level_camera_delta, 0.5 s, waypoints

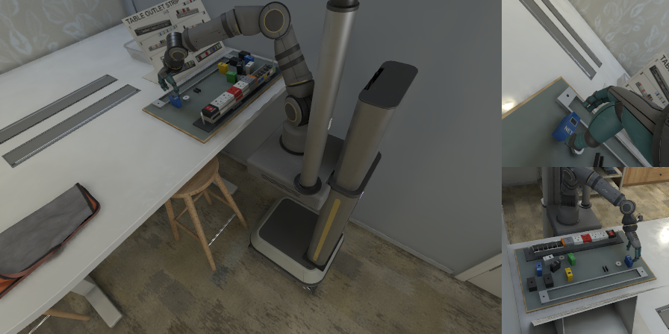R -345 523 839, 1 100 0, -80 1 60, 56, tips 13 5 104, 18 74 105, 3 74 105. Base. Camera 1607, -5 77 64, 100 6 0

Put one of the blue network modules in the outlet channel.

R500530500500500500500t500500500i500500500m500500500
